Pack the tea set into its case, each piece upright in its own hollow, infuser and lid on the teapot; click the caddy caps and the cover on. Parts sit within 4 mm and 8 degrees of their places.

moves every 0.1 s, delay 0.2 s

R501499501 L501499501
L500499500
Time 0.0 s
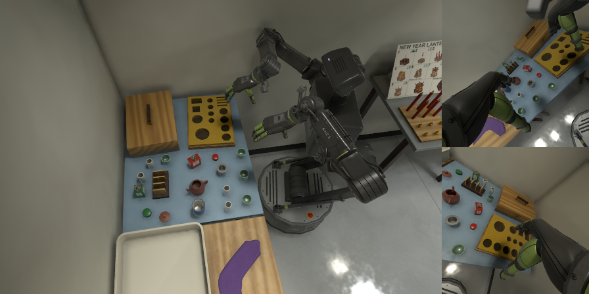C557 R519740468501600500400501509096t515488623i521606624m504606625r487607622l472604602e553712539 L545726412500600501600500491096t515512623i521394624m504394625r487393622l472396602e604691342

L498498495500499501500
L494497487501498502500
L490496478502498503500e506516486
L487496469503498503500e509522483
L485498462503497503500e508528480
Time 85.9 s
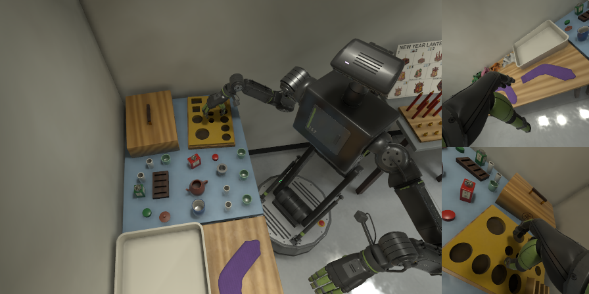C557 R489782480499600499401498485057t515514624i523587626m506585625r490540566l478539559e578771492 L575724286500600500594500534096t515512623i521394624m504394625r487393622l472396602e661717295

R493499438500495500500t501520497i500493499m500492498r501500497l501500498
R496499437500495500500t500498500i500499500m501500500r501500500l500500501
R499499438499495499500r500500501l500500501
R503499438499494499500
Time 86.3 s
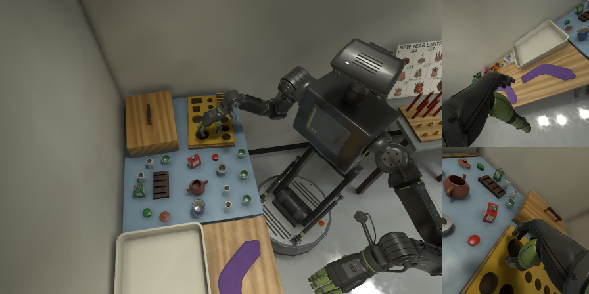C557 R485782452499600500402499478046t515520624i523581625m506580625r490540565l479539559e566775483 L575724286500600500594500534096t515512623i521394624m504394625r487393622l472396602e661717295

R506499438500494500500e481503474
R509499438500494500500e481500477
R512499438499495500500e479498479
R515499439499495500500e480498478
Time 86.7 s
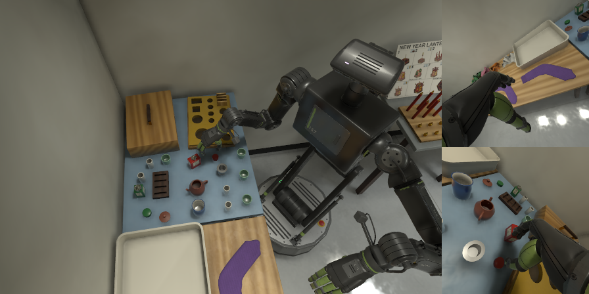C557 R486782425500600500405500470055t515512625i523582626m507582625r490540566l479539560e557777470 L575724286500600500594500534096t515512623i521394624m504394625r487393622l472396602e661717295

R518500441500495500500e478496478
R520500441499495500500e475494478
R521501442499496499500e475492476
R521504446499496499500e480492474
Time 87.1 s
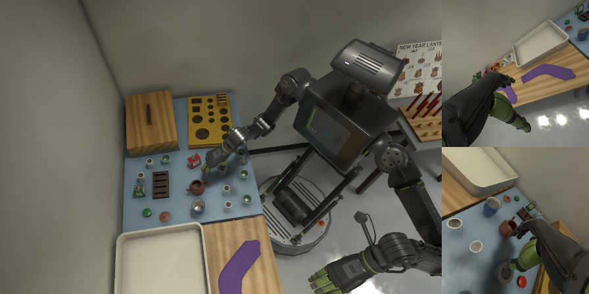C557 R492782398499600501407500463056t515512625i523582626m507582625r490540566l479539560e548776460 L575724286500600500594500534096t515512623i521394624m504394625r487393622l472396602e661717295

R520508453499497500500e483491478
R517513464499498500500e483492486
R511515475e490494491
R506514488e499499496
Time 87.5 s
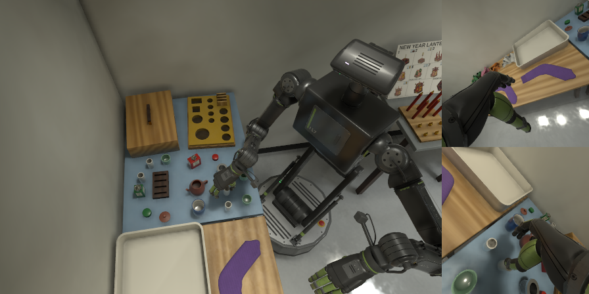C557 R502784375500600501409500459056t515512625i523582626m507582625r490540566l479539560e539773450 L575724286500600500594500534096t515512623i521394624m504394625r487393622l472396602e661717295

R503510496
R501506500
hold
hold
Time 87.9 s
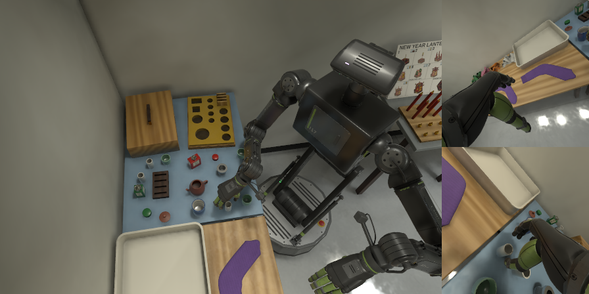C557 R505790367500600501409500458056t515512625i523582626m507582625r490540566l479539560e537771448 L575724286500600500594500534096t515512623i521394624m504394625r487393622l472396602e661717295

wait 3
R500499502
R500498503
hold
R501499502
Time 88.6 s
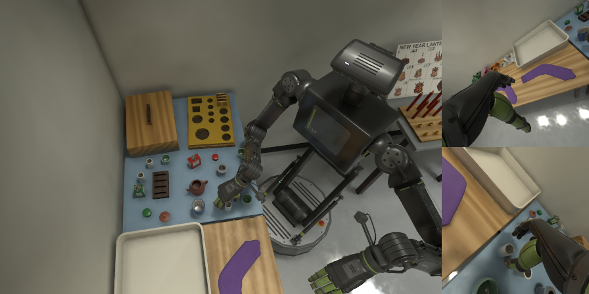C557 R505790367500600500409500458056t515512625i523582626m507582625r490540566l479539560e537772448 L575724286500600500594500534096t515512623i521394624m504394625r487393622l472396602e661717295

hold
hold
R500503501t500506500i500496500m500495500
R500508501
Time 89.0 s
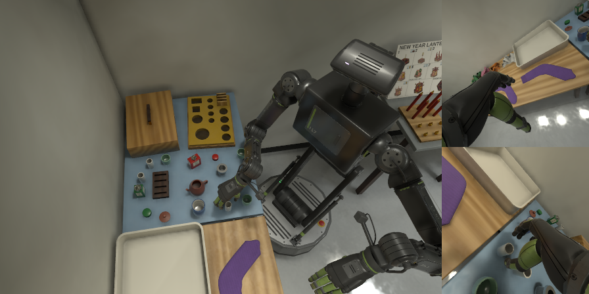C557 R505790368500600500409500458056t515512625i523582626m507582625r490540566l479539560e537772448 L575724286500600500594500534096t515512623i521394624m504394625r487393622l472396602e661717295

R501512502i500495500m500495500
R501513502t500504500i500495500m500495500
R501510502t500504500i500494500m500495500
R500506501t500504500i500494500m500495500
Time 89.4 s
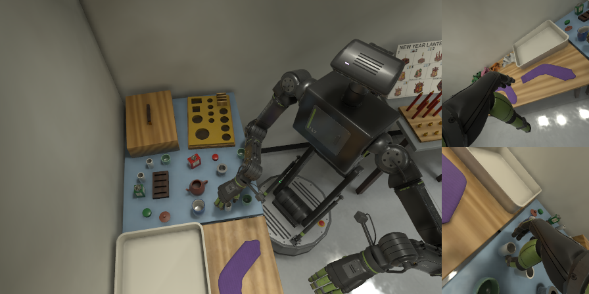C557 R505793368500600500409500458046t515517625i523578626m507577625r490540566l479539560e538772449 L575724286500600500594500534096t515512623i521394624m504394625r487393622l472396602e661717295

Rt500504500i500494500m500495500
Rt500505500i500494500m500495500
Rt500505500i500494500m500495500
Rt500505500i500494500m500495500
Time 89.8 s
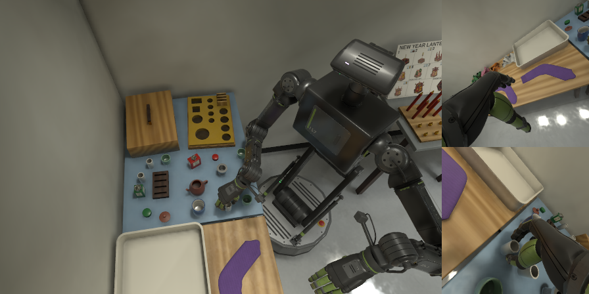C557 R505797368500600500409500458035t515521625i523571626m507571625r490540566l479539560e539773450 L575724286500600500594500534096t515512623i521394624m504394625r487393622l472396602e661717295

Rt500505500i500494500m500495500
Rt500500499i500499500m500495500
Rt500503499i500497499m500499500
Rt501510498i499495498m499498499r500500499l500500499
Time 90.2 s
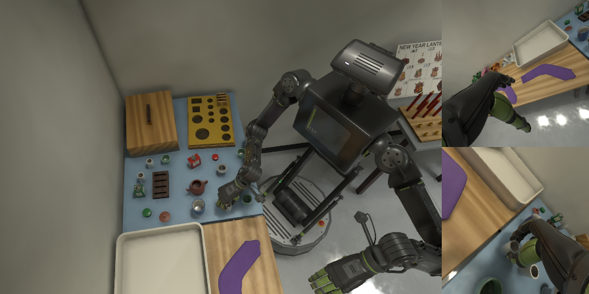C557 R505797368500600500409500458025t515525625i524565626m507565626r490540566l479539560e539773450 L575724286500600500594500534096t515512623i521394624m504394625r487393622l472396602e661717295

Rt501515497i499493498m499496498r500500497l500500497
Rt501513497l501500497
Ri499493498r500500497
Ri499492498m500495498r500500497l501501498
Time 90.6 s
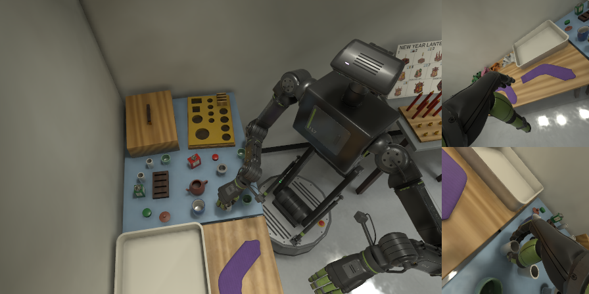C557 R505797368500600500409500458023t515526625i524564626m506564626r490540565l478539558e539773450 L575724286500600500594500534096t515512623i521394624m504394625r487393622l472396602e661717295

Rt501512497l501500498
R501498501r500500497l500500498
R501492501t501513497r500501497l500500498
R501483502l500500498
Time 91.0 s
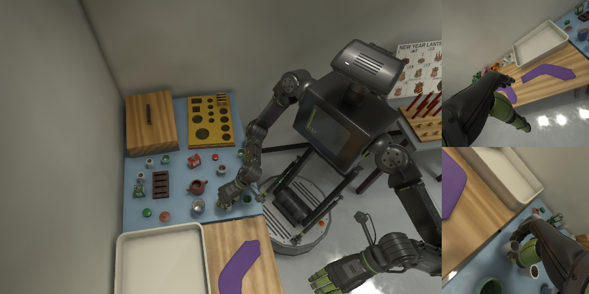C557 R505797368500600500409500458023t515526624i524564626m506564625r490540561l479540555e539773450 L575724286500600500594500534096t515512623i521394624m504394625r487393622l472396602e661717295

R498469506t502514497r500501498l500501498
R494459513r500501498l500501498
R487457528500503500500t502515496i499491497m500494497e482491505
R480463542500507499500r500501499l500501499
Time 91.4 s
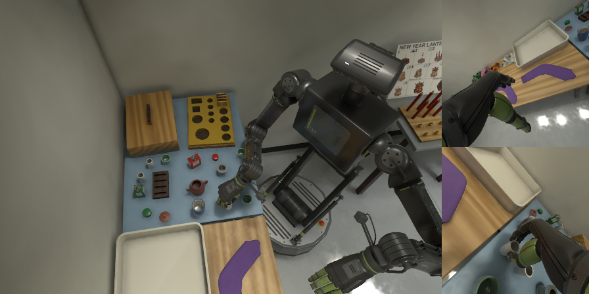C557 R505790368500600500409500458023t515526624i524564626m506564625r490541558l479540553e538772449 L575724286500600500594500534096t515512623i521394624m504394625r487393622l472396602e661717295

R475475553500510499500r499501499l500501499
R473488558500511500500t502516496
R474496560500512500500
R475498559501514500500
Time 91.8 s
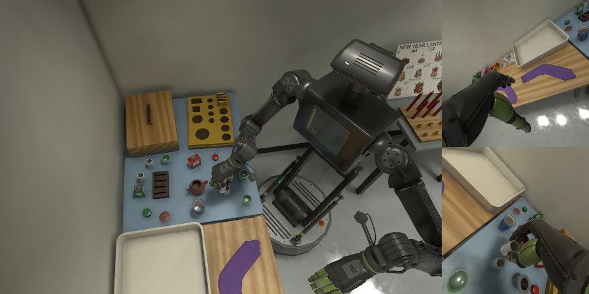C557 R497775384500600500406500466022t515526624i524563626m506564625r490542556l478542551e532769455 L575724286500600500594500534096t515512623i521394624m504394625r487393622l472396602e661717295

R477499559501515500500
R479499559500516500500e506494538
R481499559500517500500
R483499560501518500500
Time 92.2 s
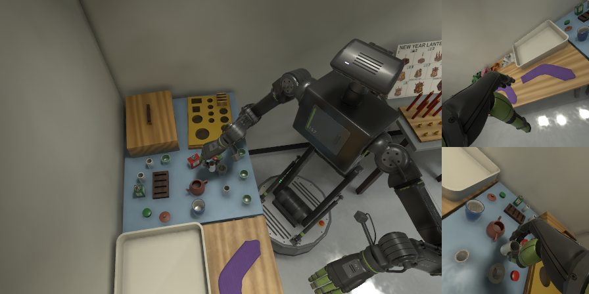C557 R486774409500600500401500485022t515527624i524563626m506564625r490542556l478542551e533768472 L575724286500600500594500534096t515512623i521394624m504394625r487393622l472396602e661717295

R486500560501518500500
R489500559500518500500
R492499560500518500500
R494499561501518500500
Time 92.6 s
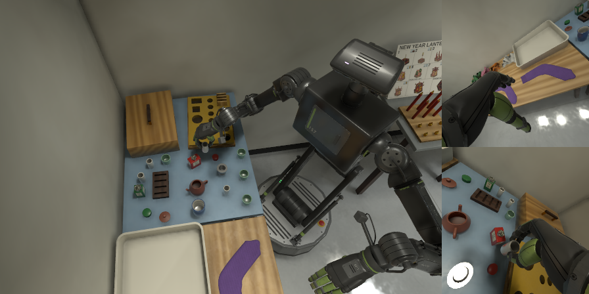C557 R478774435501600500401501511022t515527624i524563626m506564625r490542556l478542551e538766487 L575724286500600500594500534096t515512623i521394624m504394625r487393622l472396602e661717295

R497500561501518500500
R499500561501518500500
R502500561501517500500e521496517
R504500562501517500500e522496516
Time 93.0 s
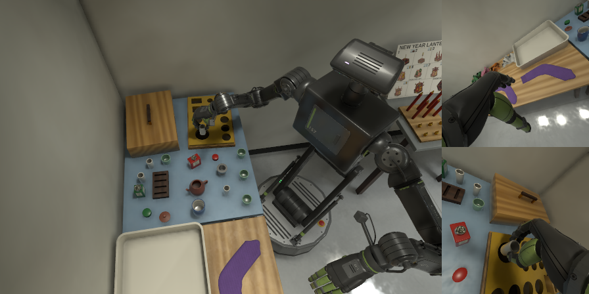C557 R475774460500600499407501537022t515527625i524563626m506564625r490542556l478542551e546764496 L575724286500600500594500534096t515512623i521394624m504394625r487393622l472396602e661717295

R507500563500516500500e522497513
R509500562500515500500e522498511
R510500563501514500500e521497510
R511501562501513500500e519496508
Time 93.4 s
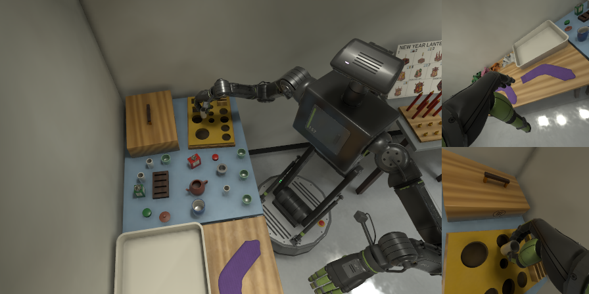C557 R475774487500600499419501559022t515527625i524563626m506564625r490542556l478542551e555763503 L575724286500600500594500534096t515512623i521394624m504394625r487393622l472396602e661717295

R511507559501511500500e519497506
R510513553501509500500e518499504
R508522537e517502500
R505527520501502500500e515504496
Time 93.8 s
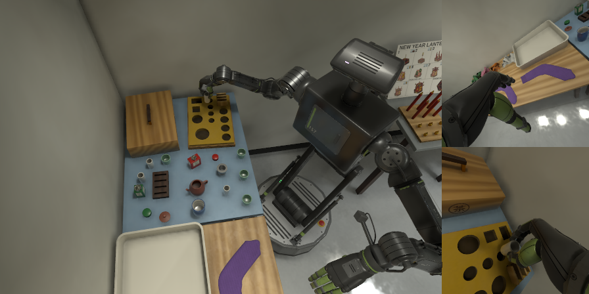C557 R479775514500600499432501573022t515526625i524563626m506564625r490542556l478542551e563761506 L575724287500600500594500534096t515512623i521394624m504394625r487393622l472396602e661717295

R502522508
R501514502
R500507499500500500500
R500502499t503516496i498490497m500495498r500501500
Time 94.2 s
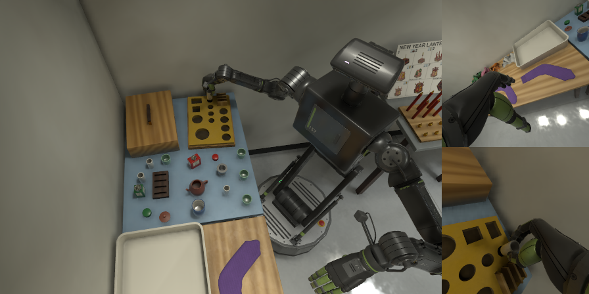C557 R481784525500600500435500576022t515527625i524563626m506564625r490542556l478542551e569762506 L575723287500600500594500534096t515512623i521394624m504394625r487393622l472396602e661717295

hold
hold
hold
hold
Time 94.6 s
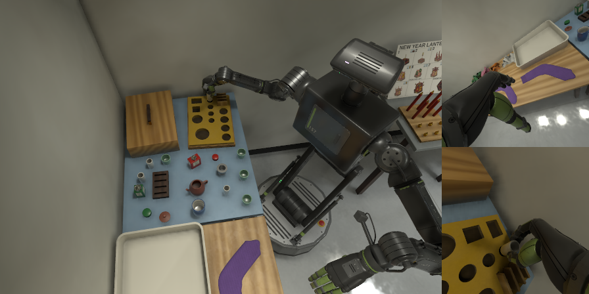C557 R481786525500600500435500576022t515526625i524563626m506564625r490543556l478542551e570763505 L575724287500600500594500534096t515512623i521394624m504394625r487393622l472396602e661717295

hold
R500500499
hold
R500499499
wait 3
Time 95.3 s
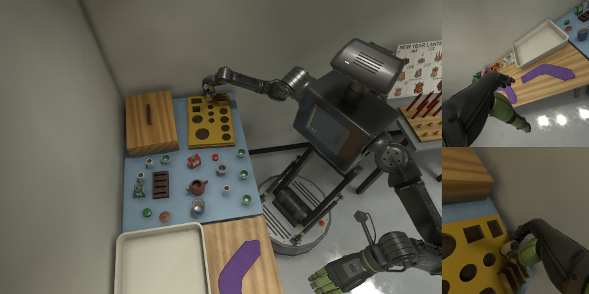C557 R481786524500600500435500576022t515526625i524563626m506564625r490543556l478542551e570763505 L575724287500600500594500534096t515512623i521394624m504394625r487393622l472396602e661717295

R501500502500500501500
R502502503
R502503502499500501500
R501503500
R500504500
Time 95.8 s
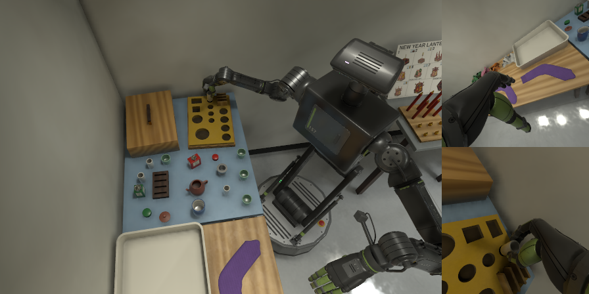C557 R482787525499600500435500576022t515526625i524563626m506564625r490543556l478542551e571763505 L575724287500600500594500534096t515512623i521394624m504394625r487393622l472396602e661717295

R500505500
R500504500
R500504500
R500504500
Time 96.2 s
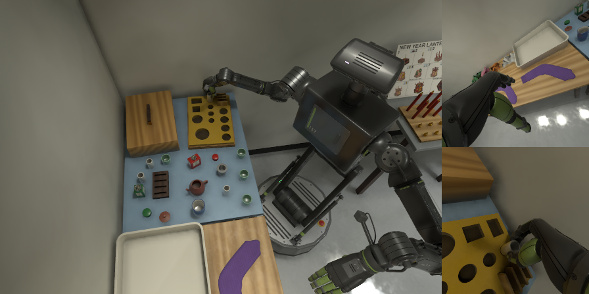C557 R482789525499600499435500576022t515526625i524563626m506564625r490543556l478542551e571764504 L575724287500600500594500534096t515512623i521394624m504394625r487393622l472396602e661717295

R501504500
R501504500
R500504500
R500504500
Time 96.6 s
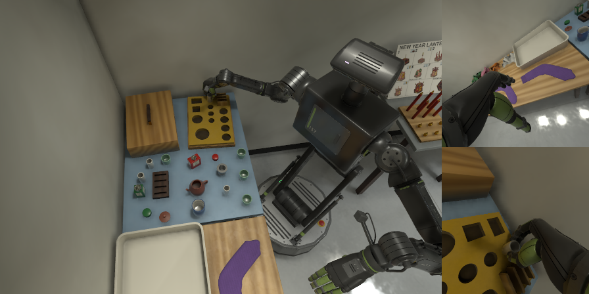C557 R482791525499600499435500576022t515526625i524563626m506564625r490543556l478542551e572764503 L575724287500600500594500534096t515512623i521394624m504394625r487393622l472396602e661717295

R500504500
R500504500
R500504500
hold
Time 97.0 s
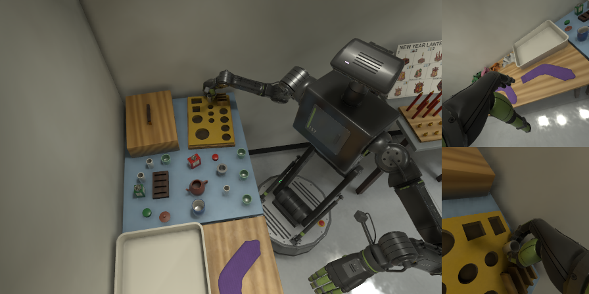C557 R482793525499600499435500576022t515526625i524563626m506564625r490543556l478542551e572765503 L575724287500600500594500534096t515512623i521394624m504394625r487393622l472396602e661717295

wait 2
R500501500t502512497i498493498m500497499
R500499500t500504499i499497499m500499500
Rt500499500i500501500m500501500
R500499500t500497500i501503500m500503500
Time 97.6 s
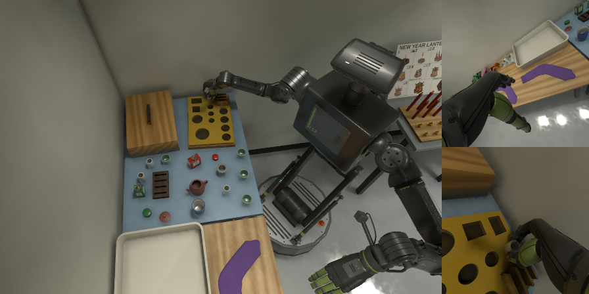C557 R482793525498600499435500576022t515526625i524563626m506564625r490543556l478542551e573765502 L575724287500600500594500534096t515512623i521394624m504394625r487393622l472396602e661717295

R501498500t500495500i500505500m500505500
R501497500t500492500i500511500m500510500r500499502l501498504
R500492500t500495500i499508500m500507500r500498506l500499503
R500485498t500498500r500499504l501498506
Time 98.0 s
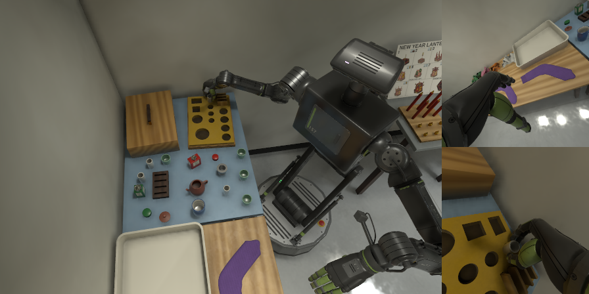C557 R482793525499600499435500576031t515522625i524568626m506568625r490543556l478542551e572765502 L575724287500600500594500534096t515512623i521394624m504394625r487393622l472396602e661717295

R499475490t500501500l500499503
R497470478500499500500r500500502l500500503
R495478459500497500500l500500502e486500500
R494490443500495499500r500500502
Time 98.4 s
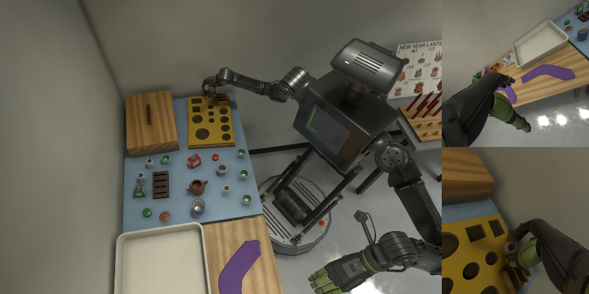C557 R482785522498600499435500576041t515519625i523575626m506574625r490541561l478539556e571764503 L575723287500600500594500534096t515512623i521394624m504394625r487393622l472396602e661717295

R493497437500494499500r500500502
R493499436500493500500r500500502l501500501
R493499435500492500500r500500502l501500501
R493499436500492499500
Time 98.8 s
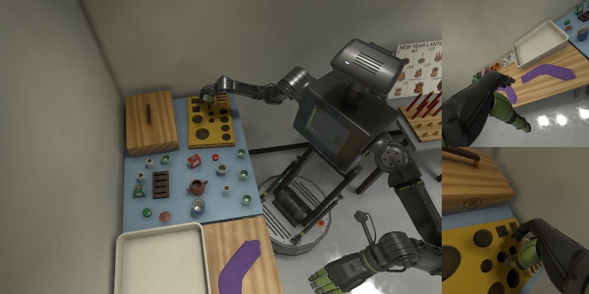C557 R479781498499600499430500571040t515519625i523575626m506574625r490541564l478539558e564766501 L575724287500600500594500534096t515512623i521394624m504394625r487393622l472396602e661717295

R493499436500492499500r500499501e473505481
R493500436499491500500r500499501e473504479
R493500437499491500500
R494500438499491499500
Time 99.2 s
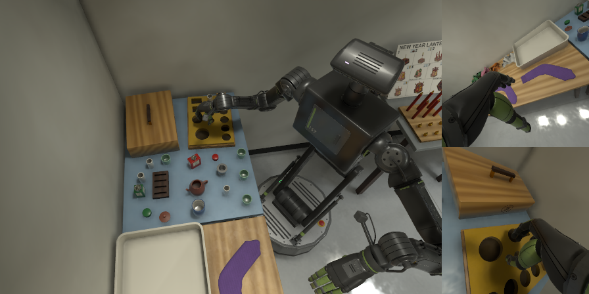C557 R477781470499600500422499562040t515519625i523575626m506574625r490541565l479539559e554769493 L575724286500600500594500534096t515512623i521394624m504394625r487393622l472396602e661717295

R494499437500491500500
R494499437500491500500
R494499437499491500500
R493499436499491500500
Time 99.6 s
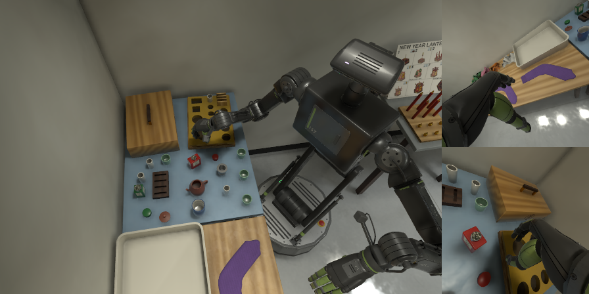C557 R474781442500600501414499551040t515519625i523575626m506574625r490540566l479539559e543771480 L575724286500600500594500534096t515512623i521394624m504394625r487393622l472396602e661717295

R494499437499492500500
R494499438500493500500
R494500441500494500500e485492458
R495502447499495500500e489491463
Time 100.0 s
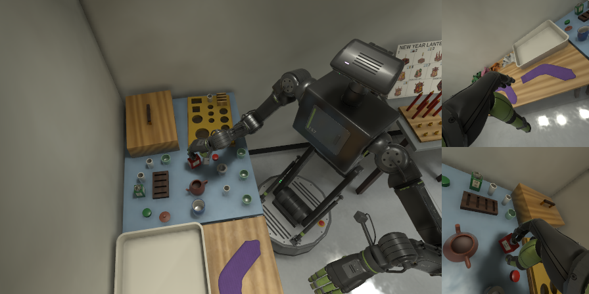C557 R472781414500600501409500540040t515519625i523575626m506574625r490540566l479539559e534770461 L575724286500600500594500534096t515512623i521394624m504394625r487393622l472396602e661717295

R496509460
R497515473499498500500
R499516487
R500512497
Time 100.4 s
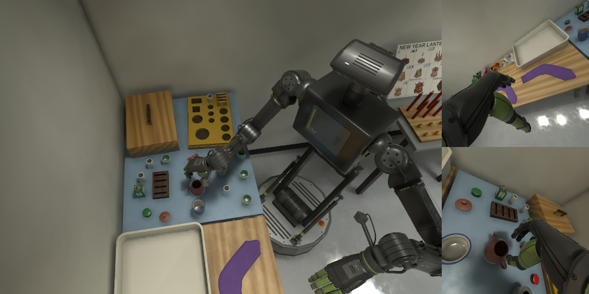C557 R470784393500600501406500535040t515519625i523575626m506574625r490540566l479539559e530767445 L575724286500600500594500534096t515512623i521394624m504394625r487393622l472396602e661717295

R501506501
hold
R500500501
hold
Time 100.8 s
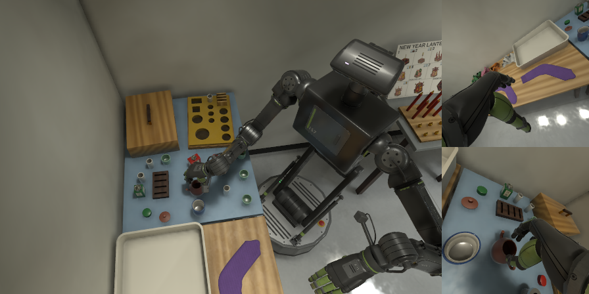C557 R470789391500600501406500534040t515519625i523575626m506574625r490540566l479539559e531768443 L575724286500600500594500534096t515512623i521394624m504394625r487393622l472396602e661717295

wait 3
R500499502
R500499503
hold
hold
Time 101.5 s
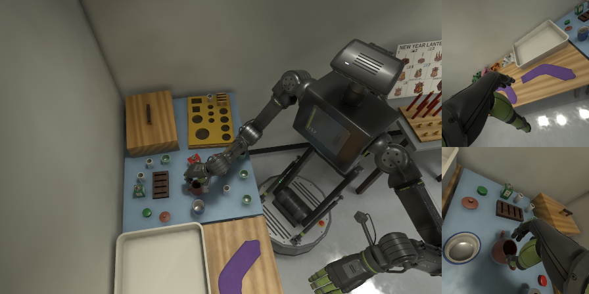C557 R469789391500600500406500534040t515519625i523575626m506574625r490540566l479539559e532768443 L575724286500600500594500534096t515512623i521394624m504394625r487393622l472396602e661717295

hold
Rt500488500i500511500m500512501
Rt500477500i500523500m500523501
Rm500521500
Ri500511499
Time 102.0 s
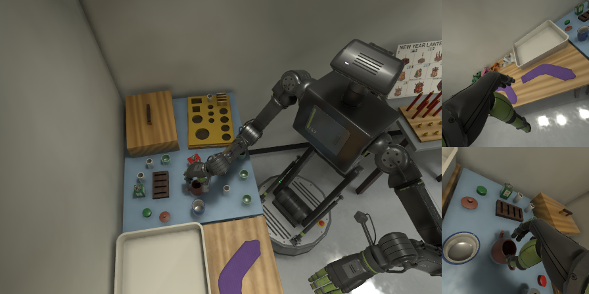C557 R469789391500600500406500534045t515517625i523577626m506577625r490540566l479539559e532768443 L575724286500600500594500534096t515512623i521394624m504394625r487393622l472396602e661717295

hold
hold
R500502502
R500509502
